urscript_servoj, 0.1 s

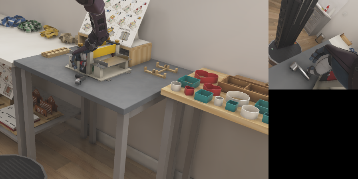R joints 64 58 -116 81 -48 50 61, 336 -264 895, -3 0 -100, -38 93 1, 20, tips 12 23 105, 20 56 105, 5 55 105, -8 34 56, -18 33 50. Torso joints 854. Base. Camera -628 -1287 1415, 75 53 -40, 61 -79 8
servoj([1.1176, 1.0097, -2.0258, 1.4153, -0.8311, 0.8655, 1.0698])
rq_move(193)
set_thumb([0.012, 0.023, 0.105])
set_index([0.020, 0.056, 0.105])
set_middle([0.005, 0.055, 0.105])
set_ring([-0.008, 0.034, 0.056])
set_little([-0.018, 0.033, 0.050])
set_torso([0.854])
set_base([0.000, 0.000, 0.0000])

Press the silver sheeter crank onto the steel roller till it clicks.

servoj([1.0678, 1.0220, -2.0027, 1.3702, -0.7622, 0.8345, 1.0900])
set_thumb([0.012, 0.024, 0.105])
